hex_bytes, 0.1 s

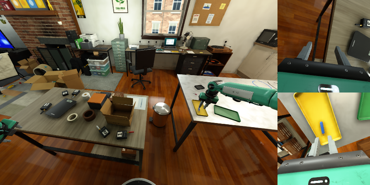R 518 573 501, 0 100 0, 91 0 -40, 24. L -762 555 269, -41 87 27, 12 -24 96, 67. Base. Head 0 40. Camera 710, 0 64 76, 100 0 0

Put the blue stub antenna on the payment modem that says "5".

8317FB861800800800C9280080080080080080063C800800800800800
